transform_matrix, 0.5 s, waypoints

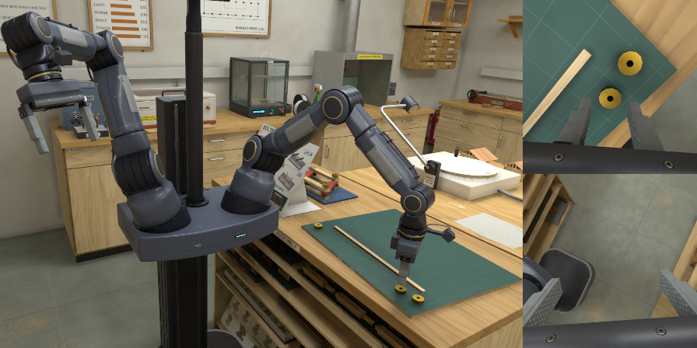R 256 -390 440, 35 20 -91, 50 -86 0, 110. L 545 358 65, 0 0 -100, 51 -86 0, 40. Base. Camera 1160 -488 675, -80 50 -33, 51 86 4
right matrix: 0.789 0.504 0.351 0.256 0.461 -0.864 0.204 -0.390 0.406 0.001 -0.914 0.440; gripper: 0.110
left matrix: 0.859 0.512 -0.002 0.545 0.512 -0.859 0.002 0.358 -0.001 -0.003 -1.000 0.065; gripper: 0.040
base: 0.000 0.000 0.000

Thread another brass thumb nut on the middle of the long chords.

left matrix: 0.858 0.513 -0.001 0.544 0.513 -0.858 0.002 0.357 0.001 -0.002 -1.000 0.025
